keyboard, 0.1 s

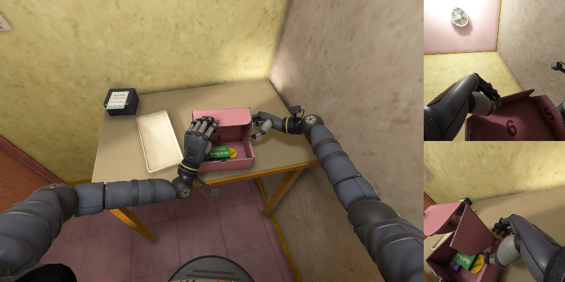R 133 558 480, -82 52 -23, -27 1 96, 52, tips 16 14 124, 21 80 125, 4 81 125, -13 81 122, -28 83 110. L 9 451 412, 47 -3 88, 3 100 2, 2, tips 16 -40 125, 21 -55 126, 3 -57 126, -13 -58 123, -28 -58 110. Base. Head 3 52. Camera 1443, 0 79 61, 100 0 0

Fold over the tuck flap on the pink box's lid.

R> z8 L> f5 s2 k1 q2 z5 thumb -1 2 0 index -1 -2 0 middle -1 -3 0 ring 0 -2 0 little -1 -4 0
